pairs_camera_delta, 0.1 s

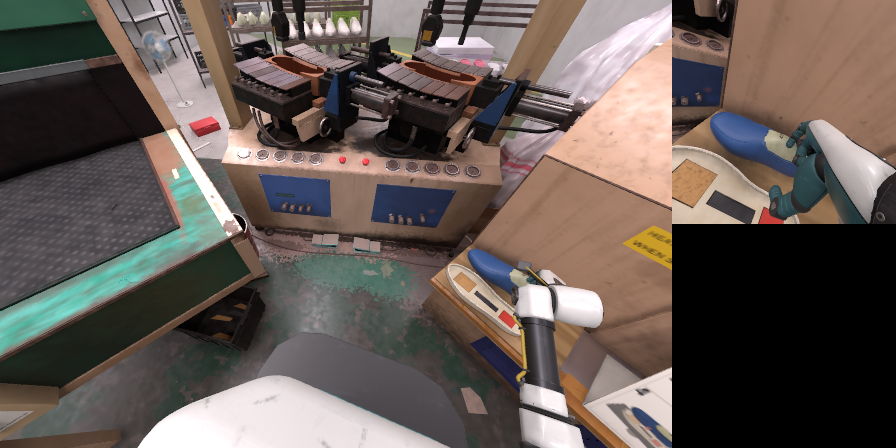R 556 191 670, -2 46 89, 79 -54 30, 40, tips 14 9 116, 15 84 116, 6 43 74, -10 40 66, -21 39 60. Base. Head 19 50. Camera 1478, -1 -63 -78

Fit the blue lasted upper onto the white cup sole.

position x=+6 y=-35 z=+13 rotation rx=+3.5 ry=-0.8 rz=-0.1 grip=-1 thumb thumb_x=+1 thumb_y=+0 thumb_z=-1 index index_x=+0 index_y=+0 index_z=+0 middle middle_x=+0 middle_y=+0 middle_z=-1 ring ring_x=+0 ring_y=+0 ring_z=+0 little little_x=+1 little_y=+0 little_z=-1 | base forward=+0 left=+0 turn_left=+0.0
